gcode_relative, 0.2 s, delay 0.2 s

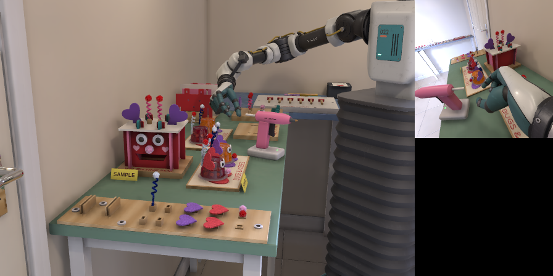R 442 -309 123, 2 75 -67, 99 9 12, 15, tips 15 26 124, 15 69 126, 6 43 74, -10 40 66, -22 39 60. Base. Camera 1346 811 434, -56 -78 -27, -81 58 0

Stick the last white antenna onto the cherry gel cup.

G91 G1 X-8.3 Y31.9 Z-5.8 A13.6 B1.8 C2.0 S15.4
